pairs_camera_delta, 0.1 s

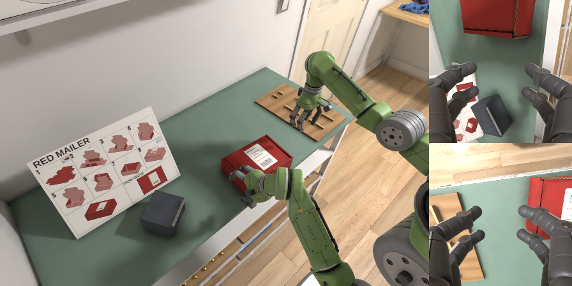R 345 -77 1069, 3 70 71, -82 42 -38, 46, tips 19 -31 147, 18 31 147, -18 31 147, -18 -31 146. L 91 142 907, -35 16 92, 45 89 2, 61, tips 18 39 147, 18 -39 147, -18 -39 146, -18 39 147. Base. Camera 1703, 0 -68 -73

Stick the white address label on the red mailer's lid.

done
